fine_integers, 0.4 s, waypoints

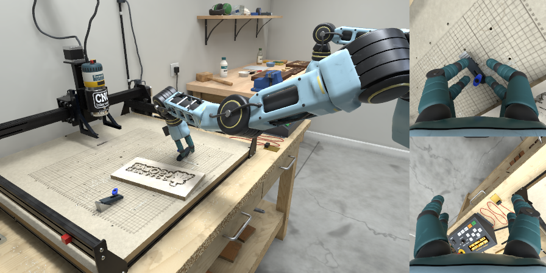R 570 13 209, 0 0 -100, 0 100 0, 112, tips 19 -66 131, 19 66 131, -19 66 131, -19 -66 131. L 582 495 46, 31 -27 -91, -95 -18 -27, 28, tips 19 22 131, 19 -22 131, -19 -22 132, -19 22 131. Camera -309 599 481, 90 -18 -40, -20 -98 0
56970,1251,20908,13,-31392,33,11170,1858,-6583,13116,1857,6567,13122,-1857,6567,13122,-1857,-6568,13122,58186,49507,4598,-23164,20157,-6632,2820,1858,2198,13126,1857,-2242,13132,-1857,-2246,13179,-1857,2233,13135

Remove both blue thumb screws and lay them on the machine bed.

56951,1261,20924,14,-31405,17,11170,1858,-6583,13117,1857,6567,13123,-1857,6567,13123,-1857,-6567,13123,58983,49734,4657,-27487,14818,-5764,1025,1858,1331,13124,1857,-1225,13130,-1857,-1236,13080,-1857,1208,13133
